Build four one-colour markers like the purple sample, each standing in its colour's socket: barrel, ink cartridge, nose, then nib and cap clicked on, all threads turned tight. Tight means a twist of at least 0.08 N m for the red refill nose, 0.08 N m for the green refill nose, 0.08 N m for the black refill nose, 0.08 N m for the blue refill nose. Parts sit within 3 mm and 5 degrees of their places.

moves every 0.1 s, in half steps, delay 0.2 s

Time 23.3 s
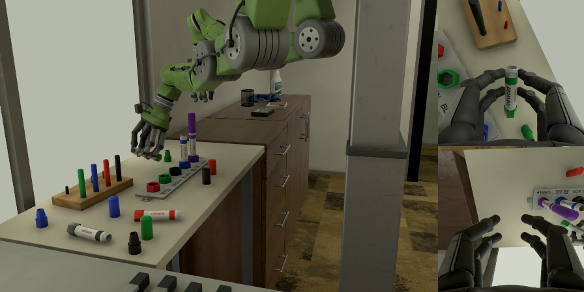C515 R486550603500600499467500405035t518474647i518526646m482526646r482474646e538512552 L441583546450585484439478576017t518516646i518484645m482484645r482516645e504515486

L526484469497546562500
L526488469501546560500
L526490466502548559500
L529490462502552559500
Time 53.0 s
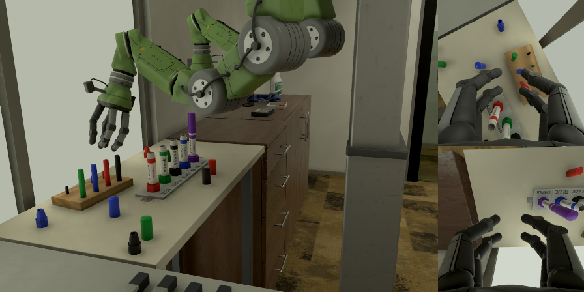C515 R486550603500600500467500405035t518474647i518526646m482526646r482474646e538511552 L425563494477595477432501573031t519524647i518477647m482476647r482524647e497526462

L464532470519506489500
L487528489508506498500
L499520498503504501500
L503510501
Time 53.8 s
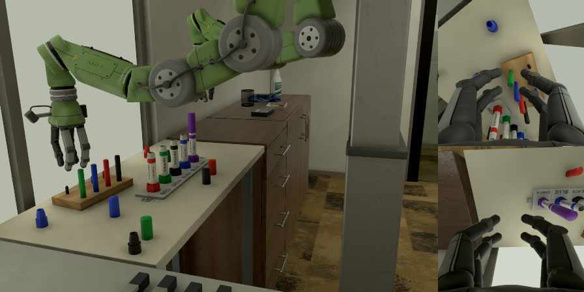C515 R486550603500600500467500405035t518474647i518526646m482526646r482474646e538511551 L410571484500600500435500576031t519524647i518477647m482476647r482524647e481522456

hold
hold
L502512499
L502524496
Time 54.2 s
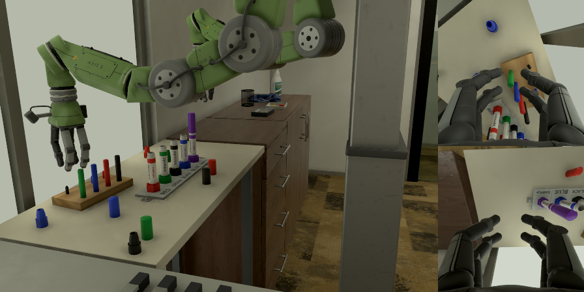C515 R486550603500600500467500405035t518474647i518526646m482526646r482474646e538511551 L410571483500600500435500576031t519524647i518477647m482476647r482524647e481522456

L502526496
L501522497
L500514500
L502508499
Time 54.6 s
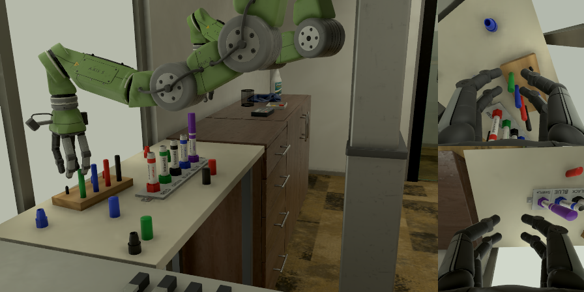C515 R486550603500600500467500405035t518474647i518526646m482526646r482474646e538511551 L410576483500600500435501576031t519524647i518477647m482476647r482524647e482523456

hold
hold
hold
Lm500503501r500498501
Lm500506499r500494499
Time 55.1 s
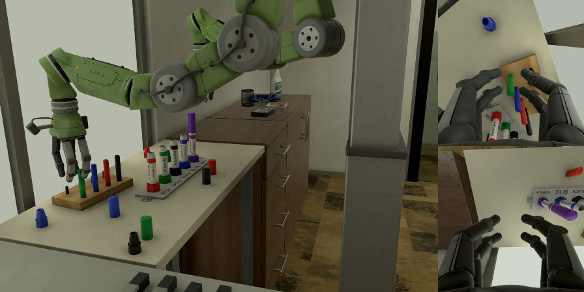C515 R486550603500600500467500405035t518474647i518526646m482526646r482474646e538511551 L410578483500600500435500576031t519524647i518477647m482476647r482524647e482524456

hold
Lm500506498r500494498
Lm500506498r500494498
Lm500506498r500494498
Lm500506498r500494498
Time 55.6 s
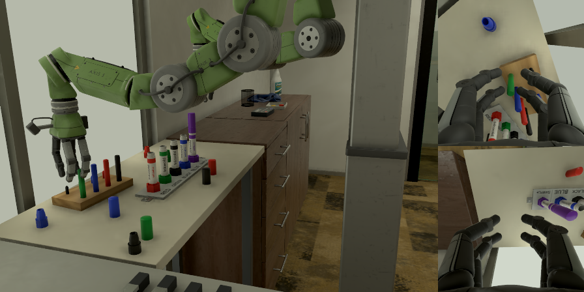C515 R486550603500600500467500405035t518474647i518526646m482526646r482474646e538511551 L410578483500600500435500576031t519524647i518477647m482482646r482518646e482524456

Lm500506498r500494498
hold
hold
L502486499
L502472499
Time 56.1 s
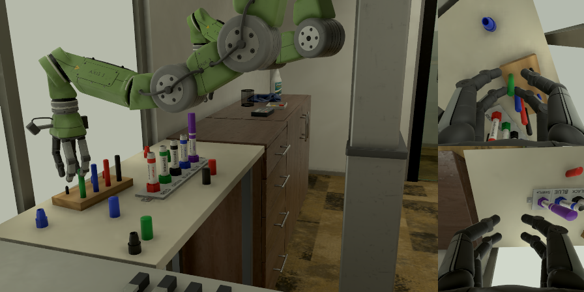C515 R486550603500600500467500405035t518474647i518526646m482526646r482474646e538511551 L410578483500600500435500576031t519524647i518477647m482487645r482514644e482524456

L502456499
L504444500
L509428504500502500500
L519416512500506500500
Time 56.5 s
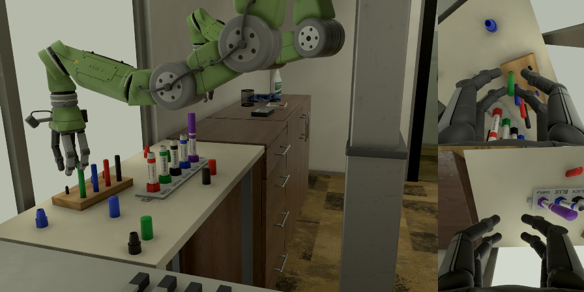C515 R486550603500600500467500405035t518474647i518526646m482526646r482474646e538511551 L410572483500600500435500576031t519524647i518477647m482487645r482514644e482522456

L536416525500508500500
L553424538499512498500
L570436551501514497500
L582450563501512497500
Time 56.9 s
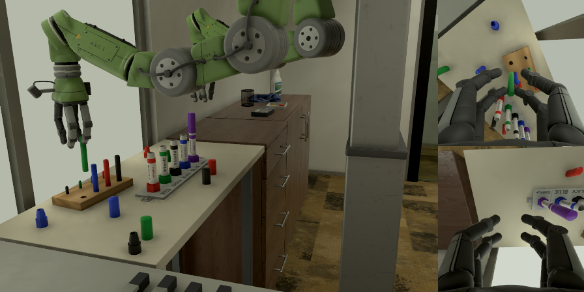C515 R486550603500600500467500405035t518474647i518526646m482526646r482474646e538511551 L414555486499600500438499578031t519524647i518477647m482487645r482514644e483516457

L590464570499512498500
L597476573499514498500
L598486574501514497500
L597492573501514497500
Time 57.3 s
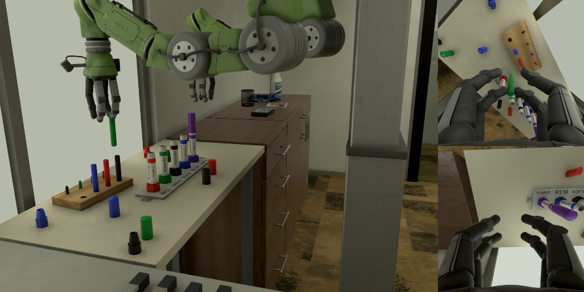C515 R486550603500600500467500406035t518474647i518526646m482526646r482474646e538511552 L431544500499600500446500584031t519524647i518477647m482487645r482514644e492508460

L583504562501512497500e534486510
L566514549502508499500e526496508
L541522529502504499500e516510504
L522526513
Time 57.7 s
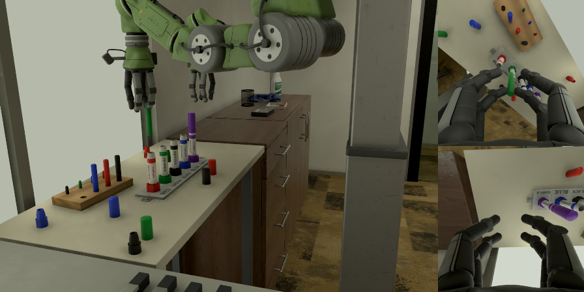C515 R486550603500600500467500405035t518474647i518526646m482526646r482474646e538511552 L451542515499600499454500589031t519524647i518477647m482487645r482514644e502505463

L509520504
L503510498
L501504497
L501500497
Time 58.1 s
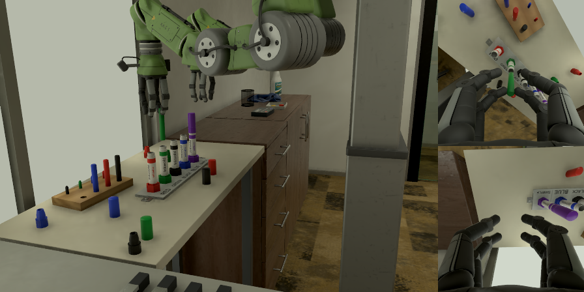C515 R486550603500600500467500405035t518474647i518526646m482526646r482474646e538511552 L457547520500600500456500590031t519524647i518477647m482487645r482514644e505508464

hold
hold
hold
hold
hold
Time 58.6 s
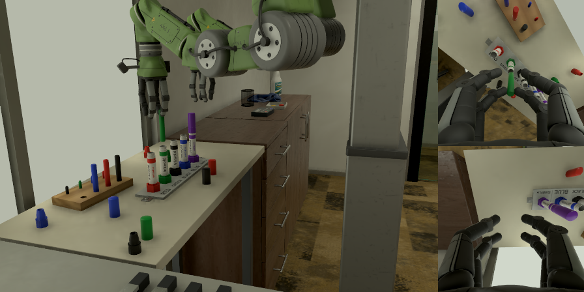C515 R486550603500600500467500405035t518474647i518526646m482526646r482474646e538511552 L457548520500600500456500590031t519524647i518477647m482487645r482514644e504508464

L502498496
L501498495
hold
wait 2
L501506497
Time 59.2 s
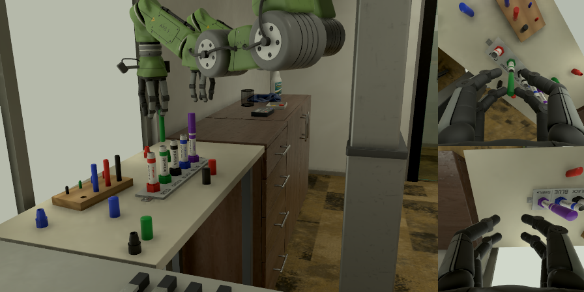C515 R486550603500600500467500405035t518474647i518526646m482526646r482474646e538511552 L457548520500600500456500590031t519524647i518477647m482487645r482514644e505508463

L500514496
L500518496499500498500
L501520497
L501532497
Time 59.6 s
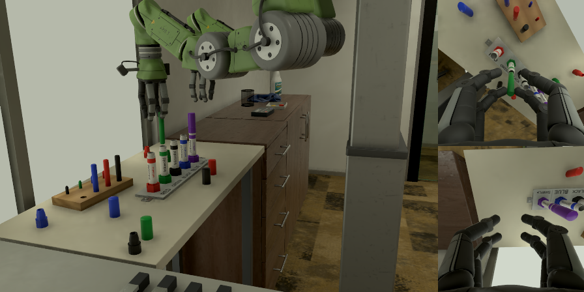C515 R486550603500600500467500405035t518474647i518526646m482526646r482474646e538511552 L456550519500600500456500590031t519524647i518477647m482487645r482514644e505509463

L501546497
L501558497
L501564497501500502500
L502554496
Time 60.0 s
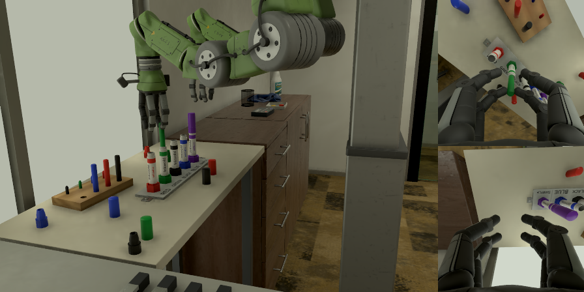C515 R486550603500600500467500405035t518474647i518526646m482526646r482474646e538511552 L456558519501600499456501590031t519524647i518477647m482487645r482514644e505514463

L503538498
L502522499
L501510497
hold
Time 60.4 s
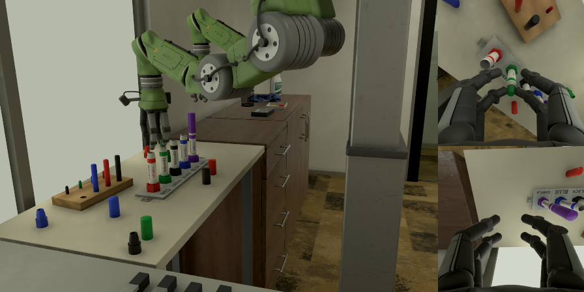C515 R486550603500600500467500405035t518474647i518526646m482526646r482474646e538511552 L456569519500600499456501590031t519524647i518477647m482487645r482514644e506520462

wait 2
Lt500496500i500504500m500498500r500502500
hold
Lm500498499r500502499
Lm500498499r500502499
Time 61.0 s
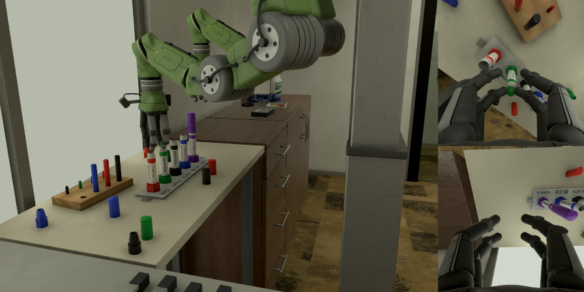C515 R486550603500600500467500405035t518474647i518526646m482526646r482474646e538511552 L456570519500600500456500590028t519522647i518478647m482486645r482515644e506521462

Lm500496501r500504501
L502500499
Lm500498501r500501501
Lm500499501r500500501
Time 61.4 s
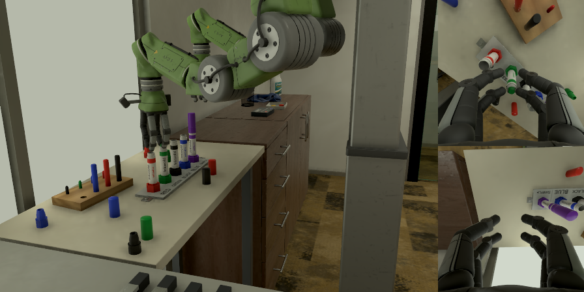C515 R486550603500600500467500405035t518474647i518526646m482526646r482474646e538511552 L456570519500600500456500590024t519520647i518480647m482483645r482518644e506521462

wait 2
L502486496m500500501r500501501
L501474497
L497468495
L488470488500496500500
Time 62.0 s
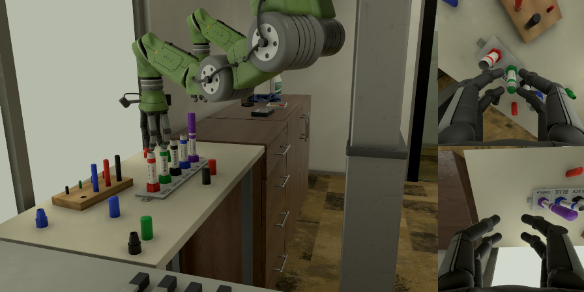C515 R486550603500600500467500405035t518474647i518526646m482526646r482474646e538511552 L456569519500600500456500590024t519520647i518480647m482481646r482519646e506520462

L470480473500480500500
L449494461500462500500
L428502445500442500500
L415510434500426500500
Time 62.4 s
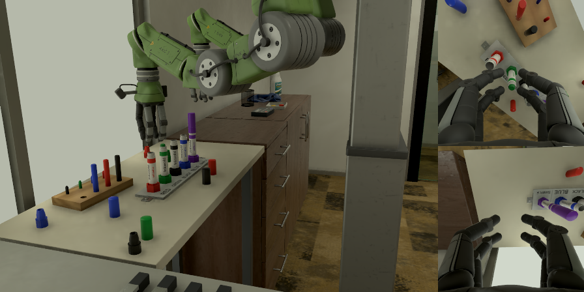C515 R486550603500600500467500405035t518474647i518526646m482526646r482474646e538511552 L453564517500600500450500587024t519520647i518480647m482481647r482520646e504517462

L409514429501418502500
L412516431501420502500
L424516438499432503500
L438516451499446503500
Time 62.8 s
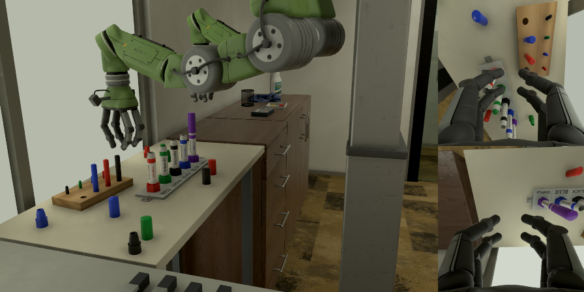C515 R486550603500600500467500405035t518474647i518526646m482526646r482474646e538511552 L435566504501600500413501550024t519520647i518480647m482481647r482520646e497516459

L457514467499464503500
L473512479498482501500
L488510488500494500500
L496506493501498502500
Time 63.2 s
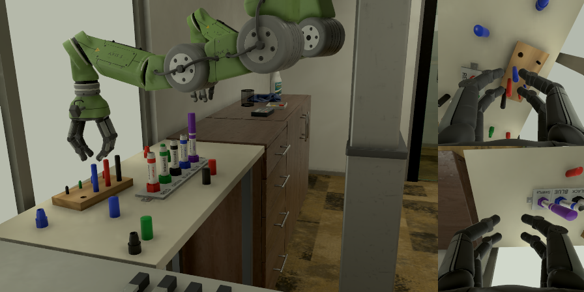C515 R486550603500600500467500405035t518474647i518526646m482526646r482474646e538511551 L420569493500600500401500510024t519520647i518480647m482481647r482520646e489514458

L501502497
hold
L502500499
hold
